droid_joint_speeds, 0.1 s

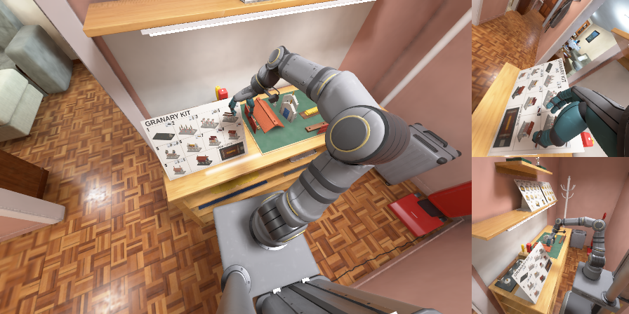R joints 80 24 78 98 13 66 -78, 449 -3 291, 0 0 -100, 38 93 0, 45, tips 12 10 105, 18 68 105, 4 68 105. Torso joints 578. Base. Head -15 58. Camera 6 140 716, 51 -14 -85, -26 -97 0

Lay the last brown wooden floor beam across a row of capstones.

[0.03, -0.01, 0.02, 0.01, 0.01, 0.01, -0.01, 0.43, 0.000, 0.000, 0.000, 0.000, 0.000, 0.000, 0.000, 0.000, 0.000, 0.000, 0.072, -0.211, 0.20, 0.00, 0.00]
